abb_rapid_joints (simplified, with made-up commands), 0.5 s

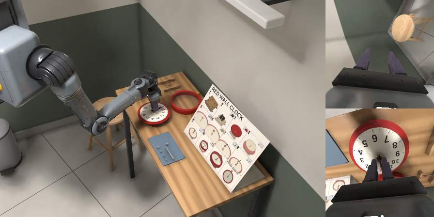R joints 11 4 8 88 -7 -92 32, 516 -331 72, 11 -7 -99, 55 84 0, 17. L joints -33 -4 -3 123 6 -35 72, 416 227 129, 82 2 -57, -57 20 -80, 50. Torso joints 587. Base. Camera -573 -1083 1279, 62 40 -68, 54 -84 0
T_ROB_R: MoveAbsJ [10.9,4.3,7.6,87.7,-7.3,-92.2,32.4], v10, fine, tool0;
T_ROB_R: g_MoveTo 16.9;
T_ROB_L: MoveAbsJ [-32.5,-3.6,-3.3,122.9,5.5,-35.3,72.0], v10, fine, tool0;
T_ROB_L: g_MoveTo 50.1;
Set_torso [586.6];
Set_base [0.0,0.0,0.0];

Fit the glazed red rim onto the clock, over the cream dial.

T_ROB_R: MoveAbsJ [11.4,4.2,7.9,88.9,-7.5,-93.8,32.0], v10, fine, tool0;
T_ROB_R: g_MoveTo 13.8;
T_ROB_L: MoveAbsJ [-32.5,-3.7,-3.3,122.8,5.5,-35.2,72.1], v10, fine, tool0;
Set_base [-0.1,0.1,0.0];
